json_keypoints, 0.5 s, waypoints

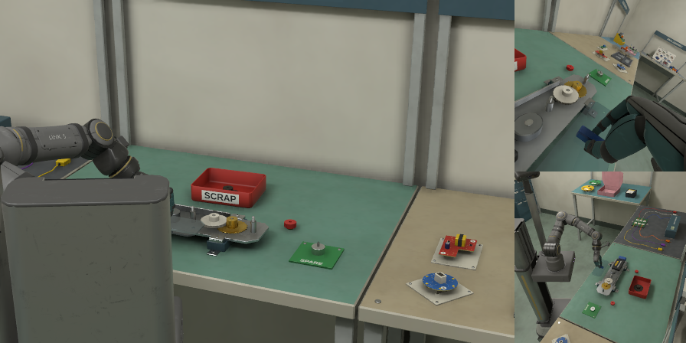R 400 -56 927, 28 -12 -95, -39 -92 0, 4, tips 13 26 104, 13 48 105, 6 37 56. Base. Camera -1179 -163 1664, 92 -5 -38, -5 -100 0
{"arm": {"points": [367.1, -41.9, 1041.2, 404.8, -44.8, 926.7, 395.6, -66.7, 926.7], "thumb": [13.0, 26.1, 104.3], "index": [13.3, 48.4, 105.3], "middle": [5.8, 36.6, 56.2]}, "base": [0.0, 0.0, 0.000]}

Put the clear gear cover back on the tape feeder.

{"arm": {"points": [411.7, -149.0, 1071.8, 448.7, -153.6, 957.3, 441.1, -172.1, 957.4], "thumb": [13.8, 33.0, 102.5], "index": [15.0, 40.8, 102.5], "middle": [5.8, 37.7, 52.5]}, "base": [0.5, -1.3, 0.000]}
